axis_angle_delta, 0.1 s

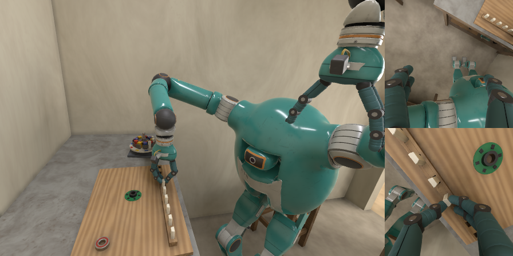R 430 -196 856, 0 1 -100, 59 -80 -1, 6, tips 0 -11 146, 12 8 146, -12 16 147. L 301 219 1180, 0 0 -100, 0 -100 0, 126, tips 0 75 145, 12 -74 147, -12 -74 147. Base. Camera 736 333 1286, -59 -73 -34, -80 60 8

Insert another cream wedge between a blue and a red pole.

right position: 0.0 0.0 0.0; gripper: 0.0; thumb: 0.0 0.5 -0.2; index: 0.0 -0.5 -0.2; middle: 0.0 -0.1 -0.1
base: 0.0 0.0 0.0
